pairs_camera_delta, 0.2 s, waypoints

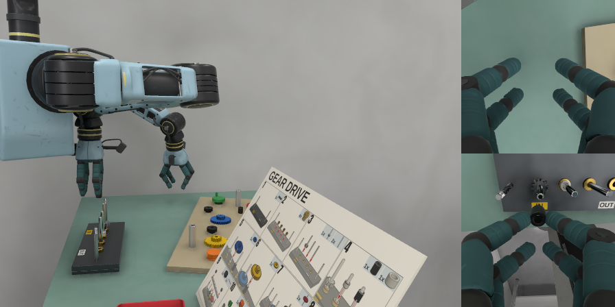R -368 95 1024, -4 98 17, 21 17 -96, 12, tips 19 -14 131, 19 14 131, -19 13 131, -19 -11 130. L -186 103 1374, 2 91 42, 98 7 -20, 33, tips 19 24 131, 19 -25 131, -19 -24 131, -19 25 131. Base. Camera 424, 3 -98 -17

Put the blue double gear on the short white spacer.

R: position x=+0 y=+0 z=+0 rotation rx=+0.0 ry=+0.0 rz=-0.1 grip=-12 thumb thumb_x=+0 thumb_y=+1 thumb_z=+0 index index_x=+0 index_y=-3 index_z=-1 middle middle_x=+0 middle_y=+1 middle_z=+0 ring ring_x=+0 ring_y=-1 ring_z=+1 | L: position x=+0 y=+0 z=+0 grip=-1 index index_x=+0 index_y=+0 index_z=+0 middle middle_x=+0 middle_y=+0 middle_z=+0 ring ring_x=+0 ring_y=+0 ring_z=+0 | base forward=-3 left=+2 turn_left=-6.9
